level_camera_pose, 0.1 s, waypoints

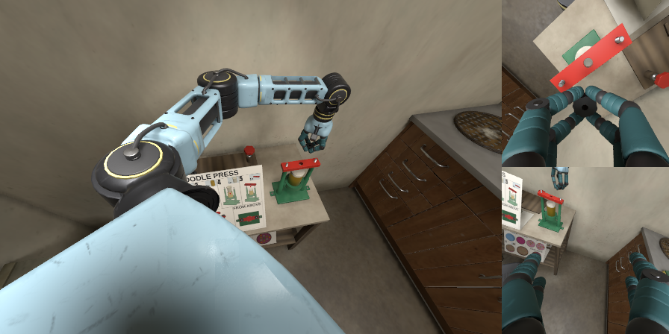R 523 301 -58, -11 58 81, 89 -31 34, 112, tips 19 -66 131, 19 66 131, -19 66 131, -19 -66 131. L 220 468 431, -1 100 0, -89 -1 46, 1, tips 19 7 130, 19 -10 130, -19 -9 130, -19 8 130. Base. Head 49 54. Camera 754, 0 81 58, 100 0 0
R631575235489558581589469534112t500500500i500500500m500500500r500500500 L555617358499600500411499546001t500500500i500500500m500500500r500500500 B500500500 E500500

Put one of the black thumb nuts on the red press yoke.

R631575236489558581589469534112 L563621350500600500411500546000t499497499i500505498m500505498r500495498 B500500499 E499500
